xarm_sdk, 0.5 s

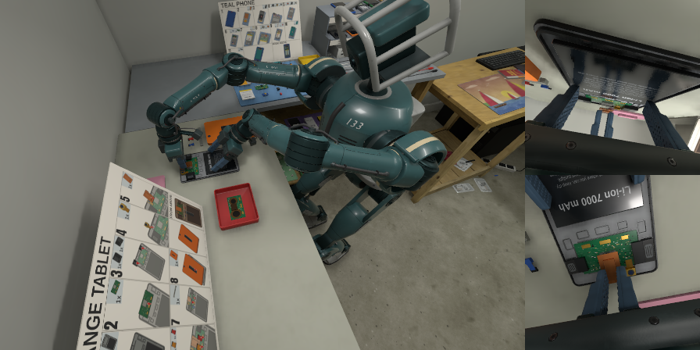R 603 -183 883, -1 -1 -100, 16 99 -1, 13. L 497 -167 873, 74 -12 -66, 15 99 0, 86. Base. Camera 562 432 1516, -24 -56 -79, -91 41 -1
right.set_servo_cartesian([602.8, -183.2, 882.8, -179.4, -0.6, 170.8])
right.set_gripper_position(99)
left.set_servo_cartesian([497.4, -167.4, 873.3, 179.9, 48.4, 171.1])
left.set_gripper_position(668)
base.move(0.0, 0.0, 0.0)

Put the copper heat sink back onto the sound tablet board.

right.set_servo_cartesian([604.0, -184.5, 876.5, -179.9, -0.6, 170.8])
right.set_gripper_position(0)
left.set_servo_cartesian([496.6, -167.0, 865.5, 179.2, 47.4, 170.4])
